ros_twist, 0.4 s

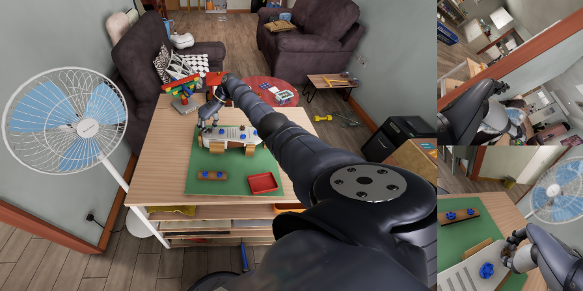R 617 -376 896, 0 0 -100, 19 98 0, 18, tips 15 29 125, 24 62 126, 5 62 125, -10 42 56, -22 41 51. L 459 420 1292, 52 -84 13, -85 -52 3, 96, tips 15 12 123, 21 -106 124, 4 -106 125, -13 -107 122, -28 -104 102. Base. Head -37 49. Camera 113 -46 1468, 53 -40 -75, -60 -80 0

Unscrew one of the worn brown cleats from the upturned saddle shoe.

right_twist: {linear: {x: 0.000, y: 0.000, z: 0.001}, angular: {x: 0.00, y: -0.01, z: 0.02}}
right_gripper: {position: 0.027}
right_thumb: {thumb_x: 0.001, thumb_y: -0.025, thumb_z: 0.003}
right_index: {index_x: 0.001, index_y: 0.019, index_z: 0.003}
right_middle: {middle_x: 0.000, middle_y: 0.016, middle_z: 0.003}
right_ring: {ring_x: 0.000, ring_y: 0.000, ring_z: 0.000}
right_little: {little_x: 0.000, little_y: 0.000, little_z: 0.000}
left_twist: {linear: {x: 0.000, y: 0.000, z: 0.000}, angular: {x: 0.00, y: 0.00, z: 0.00}}
left_gripper: {position: 0.096}
left_thumb: {thumb_x: 0.000, thumb_y: 0.000, thumb_z: 0.000}
left_index: {index_x: 0.000, index_y: 0.000, index_z: 0.000}
left_middle: {middle_x: 0.000, middle_y: 0.000, middle_z: 0.000}
left_ring: {ring_x: 0.000, ring_y: 0.000, ring_z: 0.000}
left_little: {little_x: 0.000, little_y: 0.000, little_z: 0.000}
cmd_vel: {linear: {x: 0.000, y: 0.000}, angular: {z: 0.000}}
head: {pan: 0.00, tilt: 0.00}
